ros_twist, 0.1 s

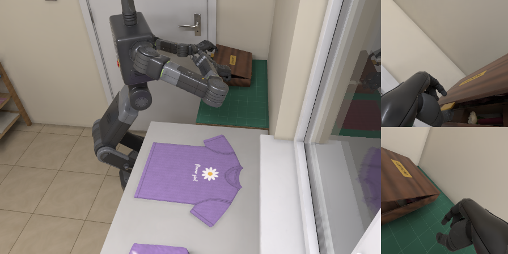R 443 -81 115, 14 14 -98, 99 -1 14, 9, tips 15 30 125, 15 64 125, 6 44 74, -10 41 65, -22 39 59. L 492 203 125, 64 17 -75, -76 -4 -65, 17, tips 15 -25 124, 15 -69 126, 6 -44 74, -10 -40 66, -21 -39 59. Base. Camera -132 -1427 1102, 19 71 -67, 95 -30 -5

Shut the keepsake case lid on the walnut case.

right_twist: {linear: {x: 0.000, y: 0.000, z: 0.000}, angular: {x: 0.00, y: 0.00, z: 0.00}}
right_gripper: {position: 0.009}
right_thumb: {thumb_x: 0.000, thumb_y: 0.000, thumb_z: 0.000}
right_index: {index_x: 0.000, index_y: 0.000, index_z: 0.000}
right_middle: {middle_x: 0.000, middle_y: 0.000, middle_z: 0.000}
right_ring: {ring_x: 0.000, ring_y: 0.000, ring_z: 0.000}
right_little: {little_x: 0.000, little_y: 0.000, little_z: 0.000}
left_twist: {linear: {x: -0.013, y: 0.009, z: -0.089}, angular: {x: 0.03, y: -0.10, z: 0.00}}
left_gripper: {position: 0.016}
left_thumb: {thumb_x: 0.000, thumb_y: 0.000, thumb_z: 0.000}
left_index: {index_x: 0.000, index_y: 0.000, index_z: 0.000}
left_middle: {middle_x: 0.000, middle_y: 0.000, middle_z: 0.000}
left_ring: {ring_x: 0.000, ring_y: 0.000, ring_z: 0.000}
left_little: {little_x: 0.000, little_y: 0.000, little_z: 0.000}
cmd_vel: {linear: {x: 0.000, y: 0.000}, angular: {z: 0.00}}
